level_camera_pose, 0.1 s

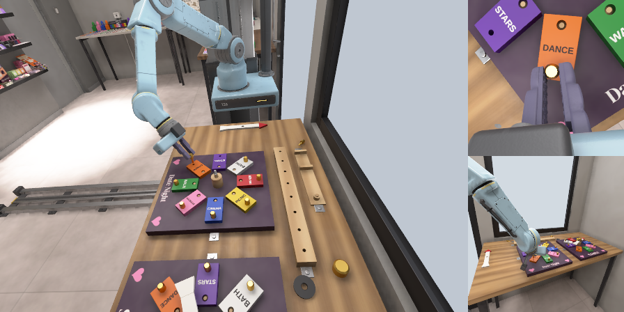R -185 415 557, 56 77 -31, -48 0 -88, 12. Base. Camera 471, -6 62 78, 99 10 0
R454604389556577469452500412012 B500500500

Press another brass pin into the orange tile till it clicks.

R454604389556577469452500412006
